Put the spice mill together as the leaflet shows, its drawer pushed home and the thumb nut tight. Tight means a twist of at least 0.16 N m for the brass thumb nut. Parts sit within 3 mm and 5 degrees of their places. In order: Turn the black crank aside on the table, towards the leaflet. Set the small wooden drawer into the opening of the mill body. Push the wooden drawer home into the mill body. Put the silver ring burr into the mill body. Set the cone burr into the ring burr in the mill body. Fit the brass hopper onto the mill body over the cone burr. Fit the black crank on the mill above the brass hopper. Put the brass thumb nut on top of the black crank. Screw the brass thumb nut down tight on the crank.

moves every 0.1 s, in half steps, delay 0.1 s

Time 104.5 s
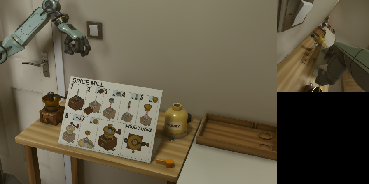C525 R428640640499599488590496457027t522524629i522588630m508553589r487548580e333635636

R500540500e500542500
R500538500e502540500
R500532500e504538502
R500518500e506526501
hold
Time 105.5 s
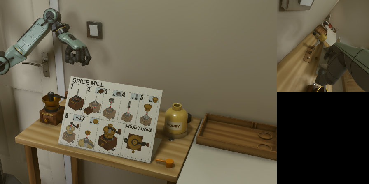C525 R428651640499599488590496457027t522524629i522588630m508553589r487548580e334647637

R522486481502486500500
R542500465502480498500
R559524453504476498500
R564550446504482500500
R564568444504490500500
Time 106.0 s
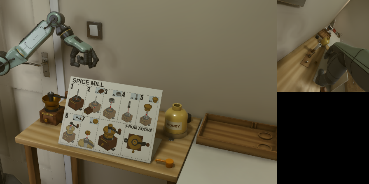C525 R438653632501599490596496472028t522524629i522589630m508553589r487548580e337646631

R561582449504498500500
R555590453504506500500
R551596456506510499500
R549598456506512499500
R545594457504512498500
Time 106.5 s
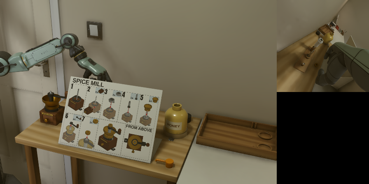C525 R454677619498600494595500469028t522524629i522589630m508553589r487548580e341643623

R542586459504510496500
R534578466506508495500
R529568469503508494500
R521558473501508494500
R514550480502506496500
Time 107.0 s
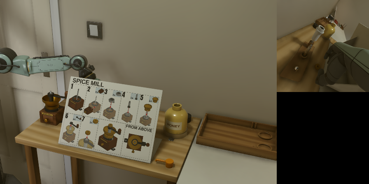C525 R464698610500600498592499461028t522523629i522589630m508553589r487548580e348638619

R509540487502504496500
R505532491
R502524496500502498500
R500516498500502498500
hold
